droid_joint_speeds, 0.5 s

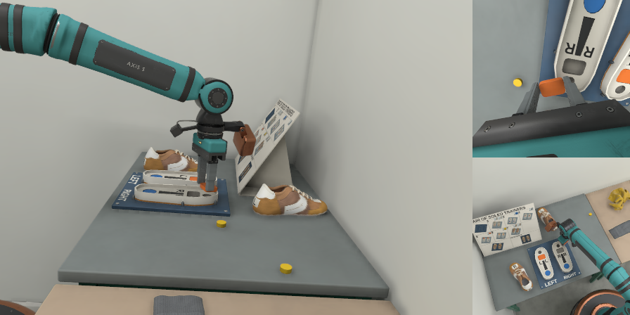R joints -4 1 105 0 74 -9, 654 36 79, 0 0 -100, -21 98 0, 47. Camera 461 -898 394, 27 93 -24, 96 -25 10

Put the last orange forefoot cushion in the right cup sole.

[-0.13, -0.04, 0.11, 0.00, -0.07, 0.67, 0.66]
